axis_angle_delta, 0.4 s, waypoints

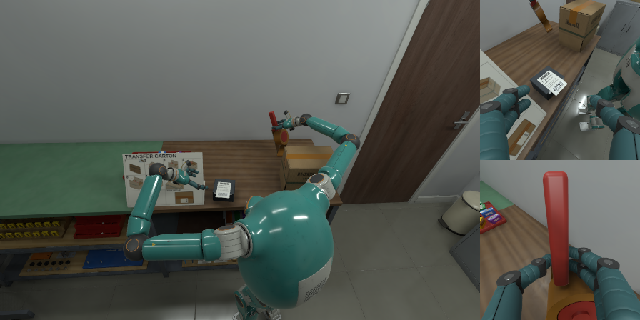R 611 -488 241, 79 23 -57, 29 -96 2, 15, tips 0 -17 145, 12 15 146, -12 15 147. L 417 158 261, 0 -77 -64, -100 0 0, 92, tips 0 55 146, 12 -54 147, -12 -54 147. Base. Camera -372 500 1135, 61 -44 -66, -56 -83 4

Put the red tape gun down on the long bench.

right position: 0.1 0.1 -3.8; rotation: -0.63 0.66 0.42 0.7; gripper: 0.1; thumb: 0.0 2.8 -1.4; index: 0.0 -2.4 -1.1; middle: 0.0 -2.4 -1.2
left position: 0.0 0.0 0.0; gripper: 9.2; thumb: 0.0 0.0 0.0; index: 0.0 0.0 0.0; middle: 0.0 0.0 0.0
base: 0.0 0.0 0.0
